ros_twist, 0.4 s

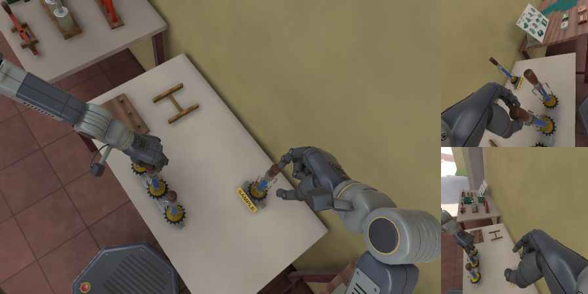R 475 -211 1392, -21 37 -90, 87 49 0, 24, tips 15 20 124, 15 74 125, 7 43 74, -10 40 66, -22 39 60. L 408 97 1063, -1 0 -100, -48 88 0, 22, tips 15 -26 124, 23 -63 126, 6 -64 125, -10 -43 56, -22 -42 51. Base. Camera 232 -172 1946, 37 15 -92, 59 -80 10

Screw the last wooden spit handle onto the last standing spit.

right_twist: {linear: {x: 0.002, y: -0.004, z: -0.001}, angular: {x: 0.00, y: 0.00, z: 0.00}}
right_gripper: {position: 0.024}
right_thumb: {thumb_x: 0.000, thumb_y: 0.000, thumb_z: 0.000}
right_index: {index_x: 0.000, index_y: 0.000, index_z: 0.000}
right_middle: {middle_x: 0.000, middle_y: 0.000, middle_z: 0.000}
right_ring: {ring_x: 0.000, ring_y: 0.000, ring_z: 0.000}
right_little: {little_x: 0.000, little_y: 0.000, little_z: 0.000}
left_twist: {linear: {x: 0.013, y: -0.003, z: 0.005}, angular: {x: 0.01, y: -0.04, z: -0.31}}
left_gripper: {position: 0.007}
left_thumb: {thumb_x: 0.000, thumb_y: 0.000, thumb_z: 0.000}
left_index: {index_x: 0.000, index_y: 0.000, index_z: 0.000}
left_middle: {middle_x: 0.000, middle_y: 0.000, middle_z: 0.000}
left_ring: {ring_x: 0.000, ring_y: 0.000, ring_z: 0.000}
left_little: {little_x: 0.000, little_y: 0.000, little_z: 0.000}
cmd_vel: {linear: {x: 0.000, y: 0.000}, angular: {z: 0.000}}
